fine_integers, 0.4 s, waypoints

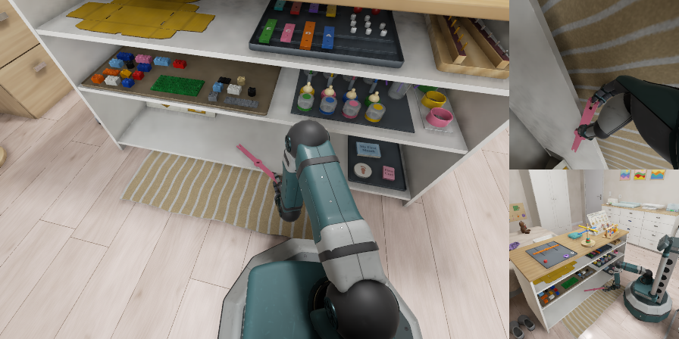R 571 130 83, 93 36 -1, 4 -13 -99, 52, tips 15 13 124, 21 80 126, 4 80 126. Base. Head 5 55. Camera 12 179 953, 57 5 -82, 9 -100 0
57103,12970,8305,-14440,8547,-10332,5189,1489,1314,12429,2069,8029,12577,416,7976,12562,0,0,0,888,9595

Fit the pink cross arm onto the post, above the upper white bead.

58326,13919,8094,-14428,8651,-10480,4190,1584,2102,12330,2067,7232,12473,417,7502,12461,-60,0,-2,892,9596
